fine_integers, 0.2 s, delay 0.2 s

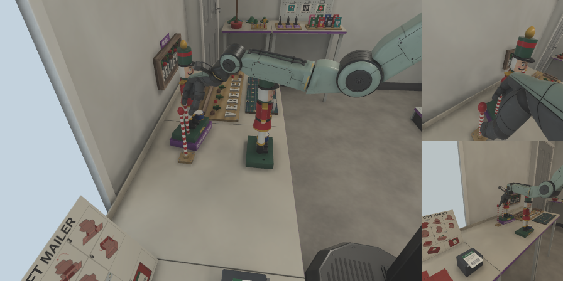R 852 -154 256, 37 26 -89, 56 -83 -1, 38, tips 20 17 149, 19 96 150, 8 52 90, -13 48 79. Base. Camera 574 656 739, 19 -77 -61, -98 -21 -3
85213,-15405,25564,-27936,-8593,-6701,3808,1951,1715,14872,1932,9648,15004,762,5219,8991,-1327,4822,7926,0,0,0

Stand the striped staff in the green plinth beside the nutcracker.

86082,-15345,23719,-27925,-7440,-7936,2265,1949,2701,14872,1996,8468,14956,758,5208,8994,-1332,4876,7868,0,0,0
